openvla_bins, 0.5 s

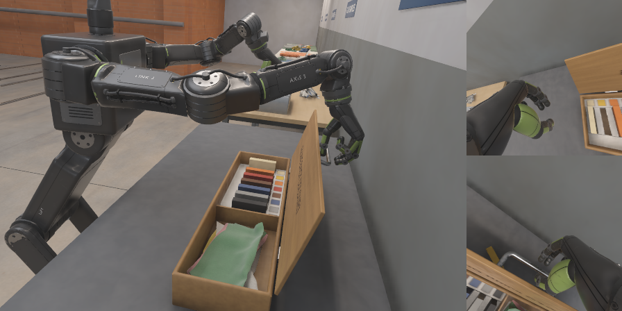R 248 -1 808, -37 82 43, 90 43 -4, 24, tips 15 28 124, 24 66 126, 6 67 125, -9 40 66, -21 39 60. L 130 -245 1155, -13 92 37, -94 0 -33, 24, tips 15 -27 124, 24 -66 125, 6 -67 126, -10 -40 66, -21 -39 60. Base. Camera 1357, 7 -92 -39

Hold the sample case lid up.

126 133 131 128 128 128 63 128 128 129 128 128 128 128 128 128 128 128 128 128 128 128 128 128 128 128 128 128 64 128 128 128 128 128 128 128 128 128 128 128 128 128 128 128 128 128 128
